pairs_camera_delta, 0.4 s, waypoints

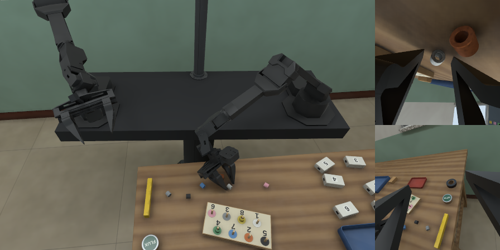R -220 23 550, 45 82 -36, -89 37 -26, 66. L 143 204 779, 48 87 15, 75 -49 45, 34. Camera 1525, 0 -68 -73

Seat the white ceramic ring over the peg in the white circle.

R: position x=+0 y=+0 z=+0 | L: position x=+0 y=+1 z=+0 rotation rx=-0.2 ry=-0.1 rz=-0.1 grip=-30
